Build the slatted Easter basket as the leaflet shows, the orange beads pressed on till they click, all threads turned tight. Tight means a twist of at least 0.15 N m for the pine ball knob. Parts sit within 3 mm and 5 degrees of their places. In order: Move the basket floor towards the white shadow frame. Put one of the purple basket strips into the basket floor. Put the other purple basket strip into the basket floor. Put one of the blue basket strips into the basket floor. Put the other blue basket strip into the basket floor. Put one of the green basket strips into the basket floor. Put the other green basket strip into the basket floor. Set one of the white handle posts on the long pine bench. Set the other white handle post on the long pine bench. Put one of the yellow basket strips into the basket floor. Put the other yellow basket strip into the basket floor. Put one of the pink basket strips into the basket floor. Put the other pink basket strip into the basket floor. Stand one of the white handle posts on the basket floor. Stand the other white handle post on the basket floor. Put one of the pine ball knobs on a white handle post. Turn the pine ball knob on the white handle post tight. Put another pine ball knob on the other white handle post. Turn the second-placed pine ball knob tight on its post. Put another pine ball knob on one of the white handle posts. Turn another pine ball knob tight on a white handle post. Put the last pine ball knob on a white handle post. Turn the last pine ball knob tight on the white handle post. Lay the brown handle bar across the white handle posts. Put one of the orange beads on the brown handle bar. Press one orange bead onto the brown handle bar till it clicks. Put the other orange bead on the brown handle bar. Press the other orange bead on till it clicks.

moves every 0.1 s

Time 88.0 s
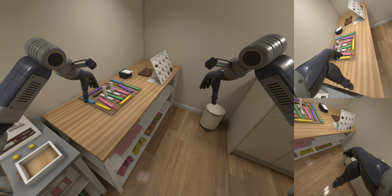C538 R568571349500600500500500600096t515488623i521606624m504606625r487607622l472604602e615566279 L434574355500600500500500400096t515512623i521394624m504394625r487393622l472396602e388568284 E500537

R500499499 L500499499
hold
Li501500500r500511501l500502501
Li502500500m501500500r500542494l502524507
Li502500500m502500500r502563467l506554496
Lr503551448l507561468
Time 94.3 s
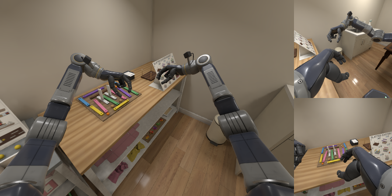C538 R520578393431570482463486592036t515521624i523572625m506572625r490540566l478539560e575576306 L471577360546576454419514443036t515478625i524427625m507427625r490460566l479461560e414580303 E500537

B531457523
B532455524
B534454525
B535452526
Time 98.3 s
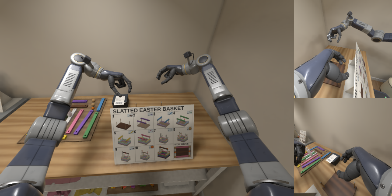C538 R520578393431570482462486592036t515521624i523572625m506572625r490540566l478539560e575577306 L471577360546576454419514443036t515478625i524427625m507427625r490460566l479461560e414580303 E500537

B518475513
B516477512
B514479511
B512483510
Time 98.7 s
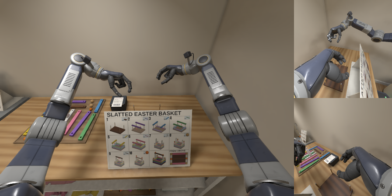C538 R520578393431570482463486592036t515521624i523572625m506572625r490540566l478539560e576577306 L471577360546576454419514443036t515478625i524427625m507427625r490460566l479461560e414580303 E500537

B510486508
B508488506
B506491504
B504495503
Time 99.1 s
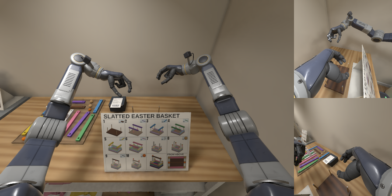C538 R520578393431570482463486592036t515521624i523572625m506572625r490540566l478539560e576577307 L471577360546576454419514443036t515478625i524427625m507427625r490460566l479461560e414580303 E500537

B502498502
hold
hold
hold
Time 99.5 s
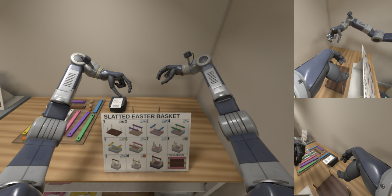C538 R520578393431570482462486592036t515521624i523572625m506572625r490540566l478539560e577577307 L471577360546576454419514443036t515478625i524427625m507427625r490460566l479461560e415580304 E500537

hold
R501506498500501501500 L501506499
R502514498499503502500 L502514499
R503526498498505503500 L502525499499499499500
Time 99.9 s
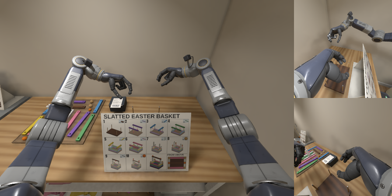C538 R521582393429568484466486593036t515521624i523572625m506572625r490540566l478539560e577580306 L472582360546575454419514443036t515478625i524427625m507427625r490460566l479461560e415582303 E500537

R504535497497506504500 L503535499
R504541497497506505500 L503540499499499499500
R505542498497507505500 L503542500
R504542498498506504500 L502543500499500500500e504517494
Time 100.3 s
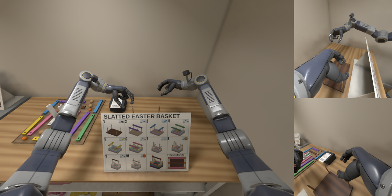C538 R522600393423562488476489596036t515521624i523572625m506572625r490540566l478539560e579594301 L473600361548574453420514441036t515478625i524427625m507427625r490460566l479461560e416592300 E500537

R502542498499504502500 L502543499499500500500e503515494
R501543498499502501500 L501542499e503514494
R500543498 L500542499
R500539499 L500539498
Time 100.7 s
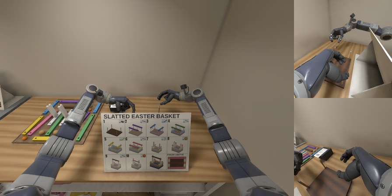C538 R523619393422561489478490597036t515521624i523572625m506572625r490540566l478539560e577603297 L473619361548573452420514441036t515478625i524427625m507427625r490460566l479461560e417599297 E500537

R500534499e494505499 L500536498
R499528498 L500529499
R500522498 L500522499
R500517498 L500517498
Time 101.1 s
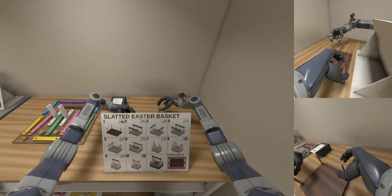C538 R523631393422561489478490597036t515521624i523572625m506572625r490540566l478539560e574606295 L473631360548573452420514441036t515478625i524427625m507427625r490460566l479461560e420603295 E500537

R500514499 L500514498
R500510499 L500510499
R500506499 L500506499
hold
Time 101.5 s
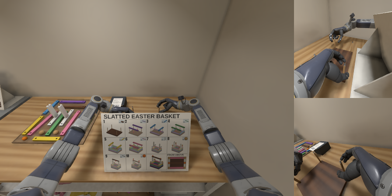C538 R523636393422561489478490597036t515521624i523572625m506572625r490540566l478539560e573607296 L473635360548573452420514441036t515478625i524427625m507427625r490460566l479461560e421604295 E500537

R500499498
hold
hold
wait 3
R500498498
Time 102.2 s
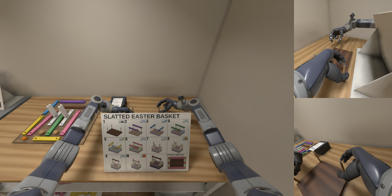C538 R523635393422561489479490597036t515521624i523572625m506572625r490540566l478539560e573607295 L473635360548574452420514441036t515478625i524427625m507427625r490460566l479461560e421604295 E500537

R500498497
hold
R500499498
hold
Rt500504500i500496500m500496500 Lt500495500i500504500m500504500
R500499500 Lt500494500m500505500
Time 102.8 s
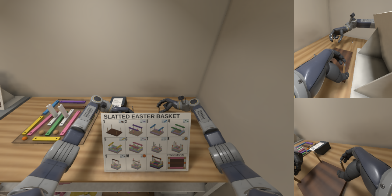C538 R523635392422561489479490597035t515522624i523572625m506572625r490540566l478539560e573607295 L473635360548574452420514441034t515478625i524428625m507428625r490460566l479461560e421604295 E500537

Rt500504500i500496500m500496500 L500499499t500494500i500504500m500505500
R500499500t500504500i500495500m500496500 L501499500t500494500i500505500m500505500
R500498500m500496500 Lt500495500m500505500
Rt500503500i500495500m500496500 Lt500495500i500505500m500505500
